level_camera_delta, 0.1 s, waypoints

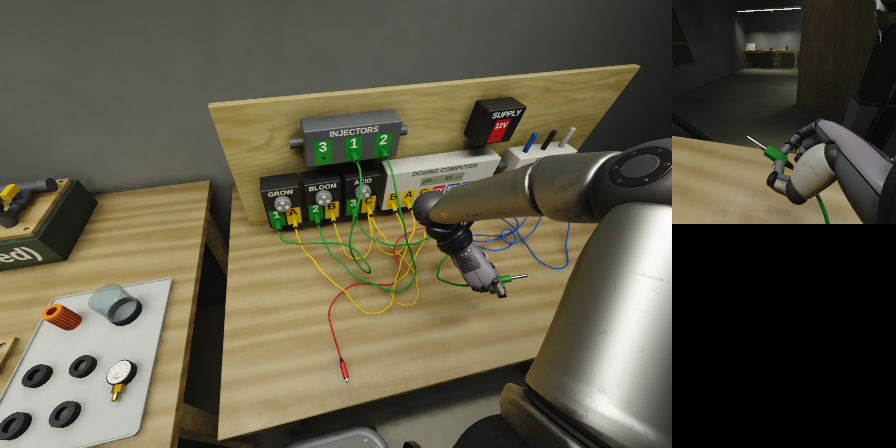R 320 471 270, 74 67 3, 2 3 -100, 3, tips 14 28 90, 15 48 92, 5 38 53, -9 37 47. Base. Head -12 48. Camera 603, 0 74 67, 100 0 0

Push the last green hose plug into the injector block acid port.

R440460520506456501497t501513493i503487491m500500500r500500500 B500500500 E503499
